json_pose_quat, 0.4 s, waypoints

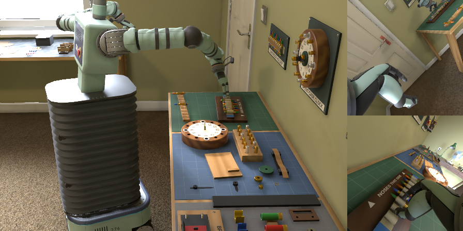R 586 -269 60, 27 -3 -96, -36 -93 -7, 13, tips 13 21 104, 13 57 105, 5 36 62. L 301 421 202, 0 1 -100, -94 34 0, 26, tips 13 -12 104, 13 -66 105, 5 -36 62. Base. Camera -285 -1783 753, 33 84 -42, 93 -37 -1
{"right": {"position": [0.586, -0.269, 0.060], "rotation": [0.008, -0.973, 0.187, -0.136], "gripper": 0.013, "thumb": [0.013, 0.021, 0.104], "index": [0.013, 0.057, 0.105], "middle": [0.005, 0.036, 0.062]}, "left": {"position": [0.301, 0.421, 0.202], "rotation": [0.002, -0.575, 0.818, 0.002], "gripper": 0.026, "thumb": [0.013, -0.012, 0.104], "index": [0.013, -0.066, 0.105], "middle": [0.005, -0.036, 0.062]}, "base": [0.000, 0.000, 0.000]}

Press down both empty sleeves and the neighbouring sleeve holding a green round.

{"right": {"position": [0.585, -0.270, 0.051], "gripper": 0.014, "index": [0.012, 0.058, 0.105], "middle": [0.005, 0.037, 0.062]}, "left": {"position": [0.300, 0.420, 0.203], "rotation": [0.003, -0.576, 0.817, 0.000]}}
